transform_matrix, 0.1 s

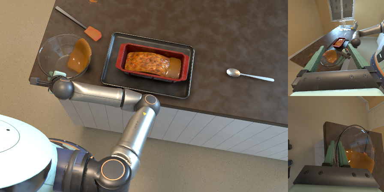R 412 96 973, 47 50 -73, 88 -14 46, 12. L 348 202 1234, 44 -88 -16, -90 -44 -3, 80. Camera -8 -280 1995, 37 0 -93, 16 -99 6
right matrix: -0.124 0.876 0.466 0.412 0.857 -0.142 0.495 0.096 0.500 0.461 -0.733 0.973; gripper: 0.012
left matrix: 0.042 -0.899 0.436 0.348 -0.161 -0.437 -0.885 0.202 0.986 -0.033 -0.163 1.234; gripper: 0.080

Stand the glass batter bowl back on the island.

right matrix: -0.139 0.862 0.487 0.411 0.859 -0.140 0.492 0.096 0.492 0.487 -0.721 0.970; gripper: 0.000
left matrix: 0.041 -0.899 0.436 0.347 -0.161 -0.437 -0.885 0.201 0.986 -0.034 -0.162 1.234
